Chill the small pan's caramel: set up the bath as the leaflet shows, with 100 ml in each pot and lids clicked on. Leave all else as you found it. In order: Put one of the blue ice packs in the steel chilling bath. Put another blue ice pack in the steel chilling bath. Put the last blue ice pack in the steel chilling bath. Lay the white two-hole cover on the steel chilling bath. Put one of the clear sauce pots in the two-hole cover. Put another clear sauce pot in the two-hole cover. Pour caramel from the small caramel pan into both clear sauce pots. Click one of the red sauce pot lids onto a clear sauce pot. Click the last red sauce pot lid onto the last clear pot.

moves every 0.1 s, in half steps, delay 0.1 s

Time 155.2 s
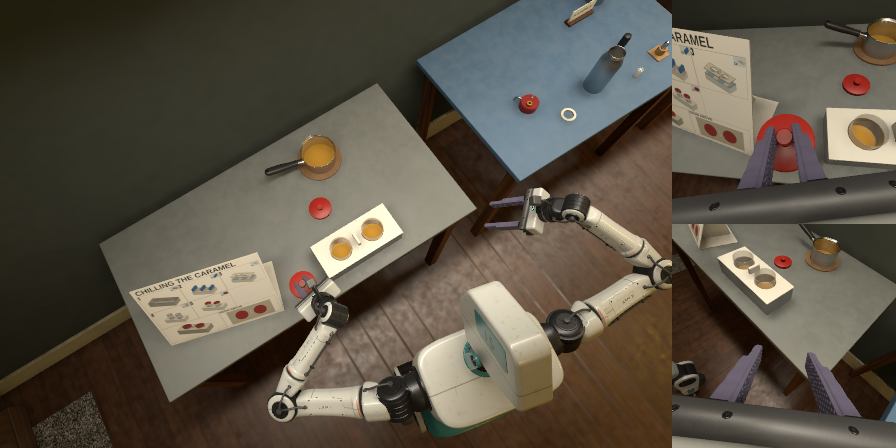C571 R594844370437575520531500595063e695822318 L448854323455574550575500567024e440838233

L593524561500534500500
L594524559501534498500
L594524559501534498500
L592524559500534500500
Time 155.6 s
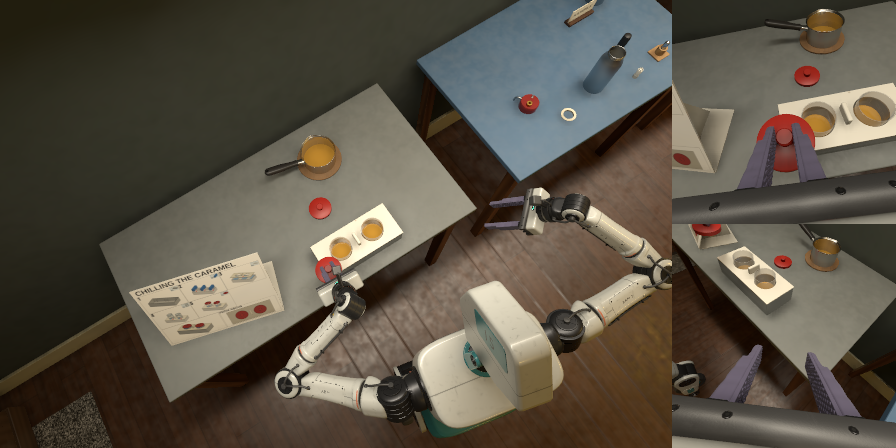C571 R594844370437575520531500595063e695822318 L468859336469575559589500546024e443846248

L592524559500534500500
L595524557503534499500
L595524557503534499500
L595526557501534498500
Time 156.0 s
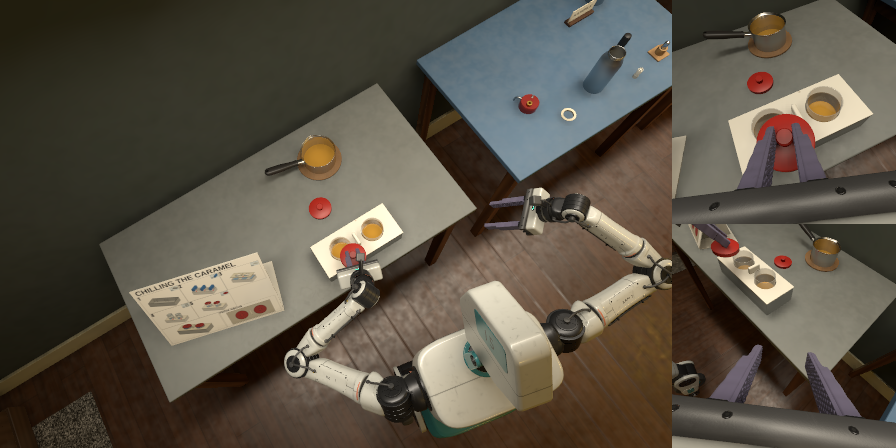C571 R594844370437575520531500595063e695822318 L489865349485574565598500522024e448851261

L589524556500532500500e536522550
L558514534500522500500
L521504512
hold
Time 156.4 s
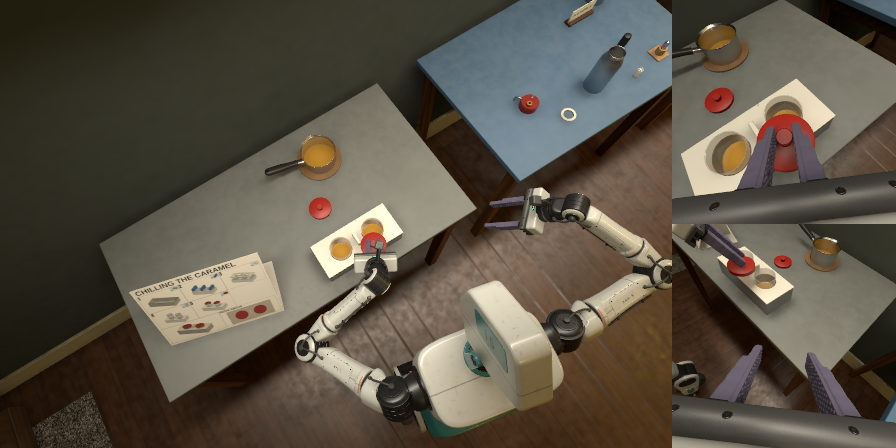C571 R594844370437575520531500595063e695822318 L504869359498575566600501503024e455855271

hold
hold
hold
hold
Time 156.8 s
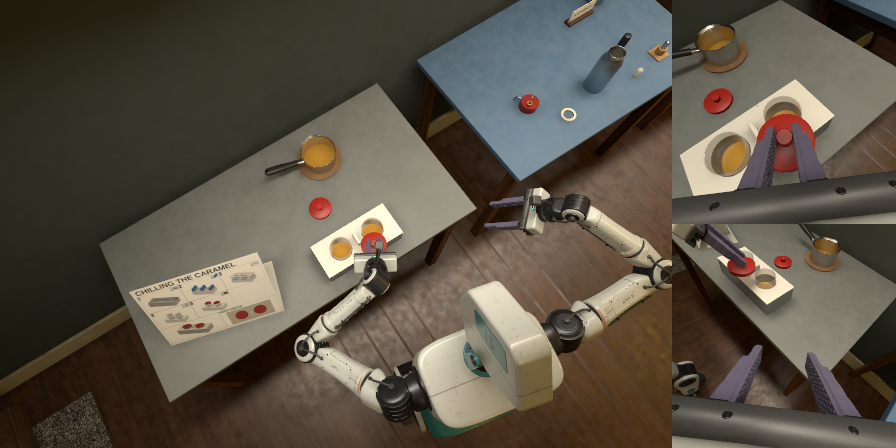C571 R594844370437575520531500595063e695822318 L504869359498575567600500503024e455855271

L497500501
hold
hold
hold
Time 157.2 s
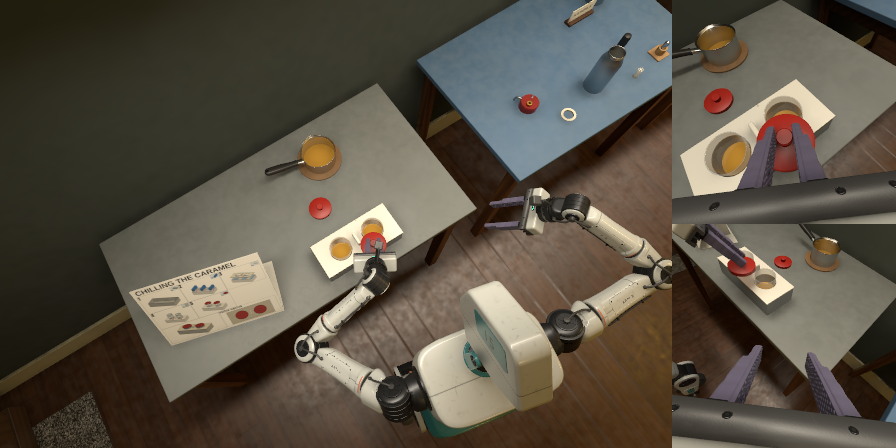C571 R594844370437575520531500595063e695822318 L503869359498575567600500503024e455855271

L499510527494500500500
L498518554488500498500
L499522565485500499500
L499522565485500499500
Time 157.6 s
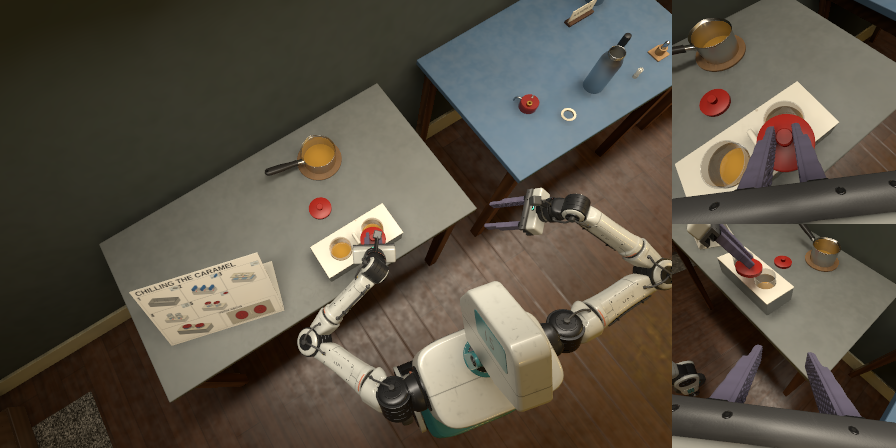C571 R594844370437575520531500595063e695822318 L503871366498579562600500503024e457854276

L498520561485500499500
L499520552487500500500
L499518534
L500518513
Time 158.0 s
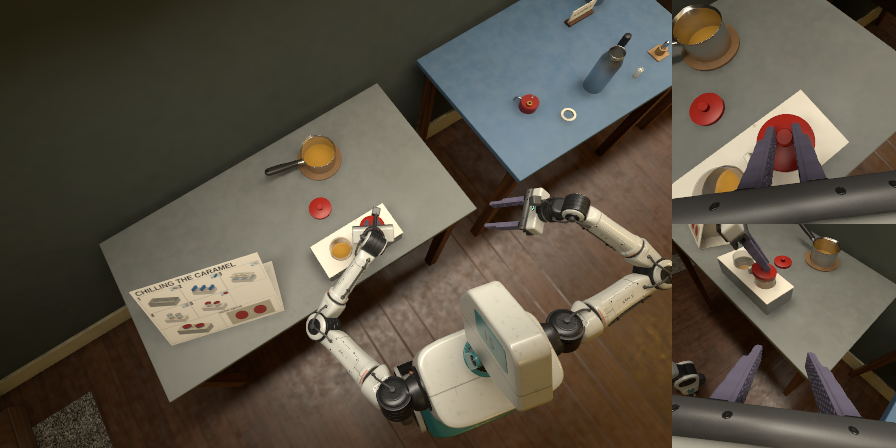C571 R594844370437575520531500595063e695822318 L503876379499585553600500503024e464851286

L499512496
L499504489
L501502492504498499500
L501504496511500499500
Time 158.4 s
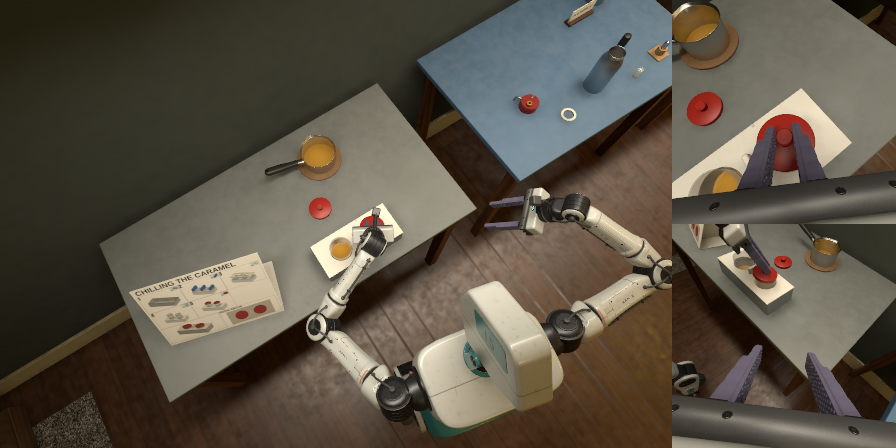C571 R594844370437575520531500595063e695822318 L503878378498584554600500503024e464852286

L499506496513500500500
L499506497515500501500
L501508498515500501500
L500510500515500501500
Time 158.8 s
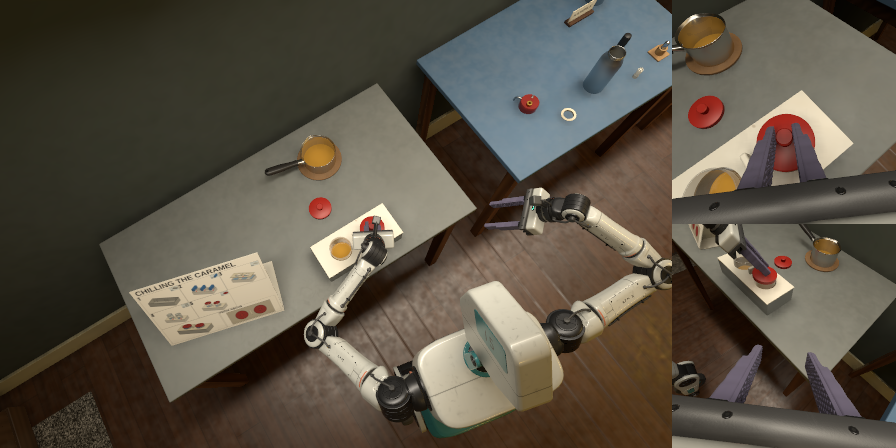C571 R594844370437575520531500595063e695822318 L503879377498578562600500503024e462855281

L500506500511500499500
hold
hold
L500514500
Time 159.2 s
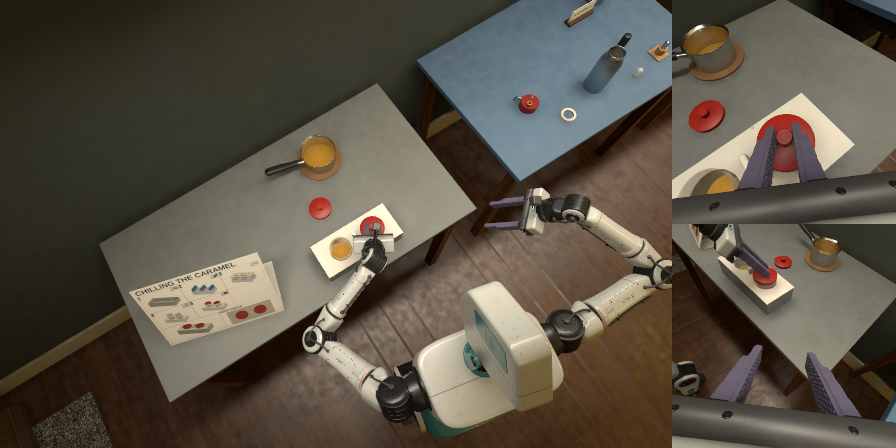C571 R594844370437575520531500595063e695822318 L503880377498574567600500503024e461858277

L500522500
L501530498
L501538498
L501540498e506518494
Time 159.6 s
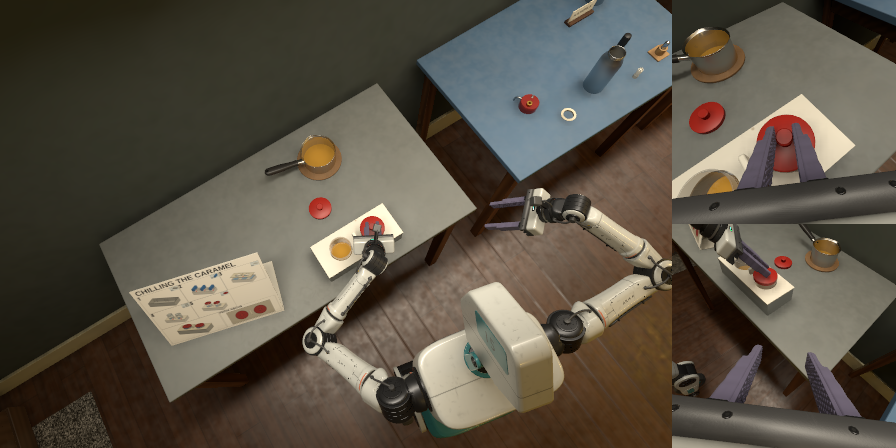C571 R595844370436574520531500595063e695822318 L503880377498572569600500503024e461858276

hold
L499532497
L499524497
L501514498
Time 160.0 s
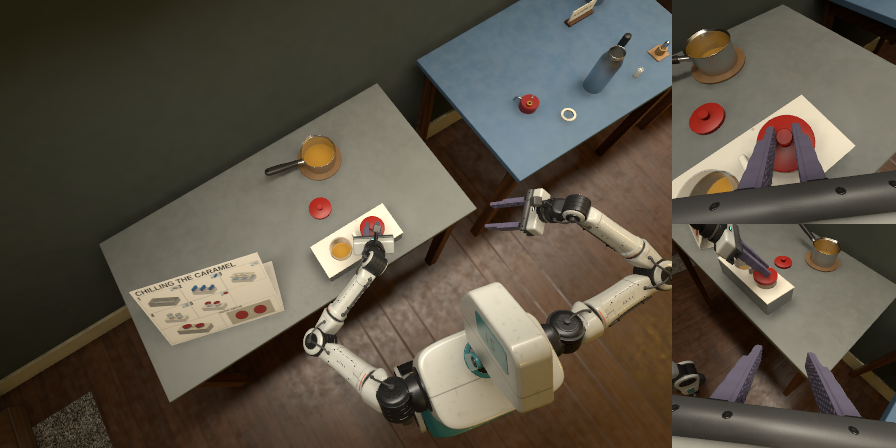C571 R595844370437575520531500595063e695822318 L503880377498572570600500503024e461859276

L501508498
L501506498
hold
hold
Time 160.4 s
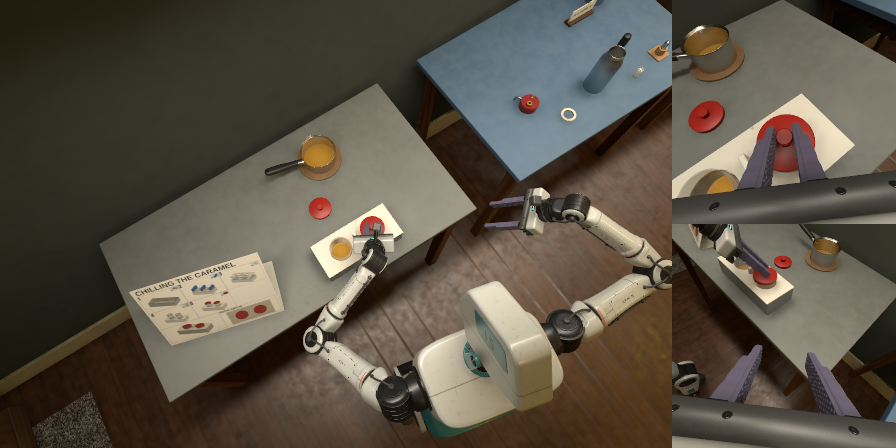C571 R594844370437575520531500595063e695822318 L503880377498574568600500503024e461859277

L500500500
L500494500
L500494500
hold
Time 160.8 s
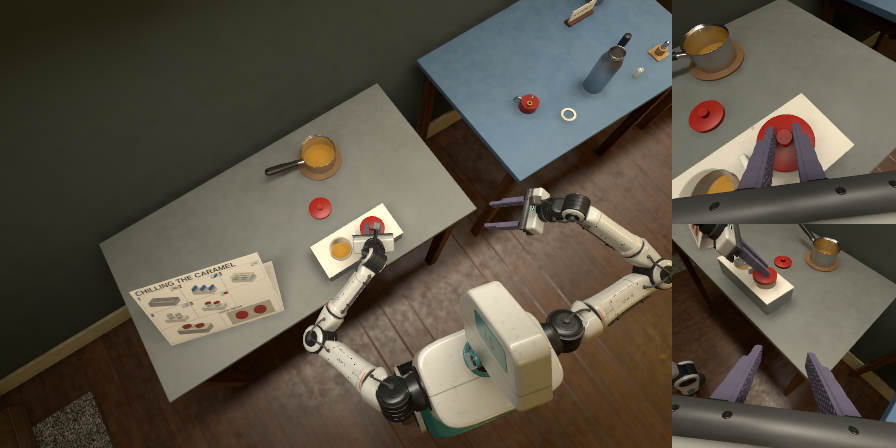C571 R594844370437575520531500595063e695822318 L503879377498574567600500503024e461858278

hold
L500506500
L500514500
L499520502
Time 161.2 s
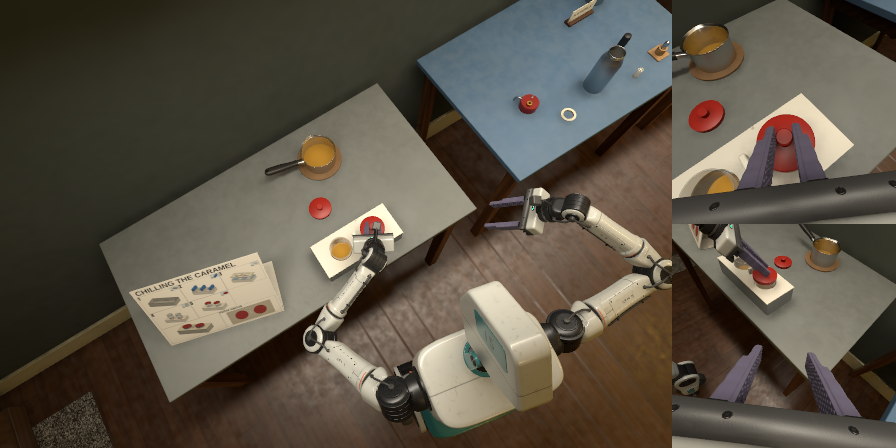C571 R594844370437575520531500595063e695822318 L503880377498574567600500503024e461858278

L499526502
L499528502
hold
hold
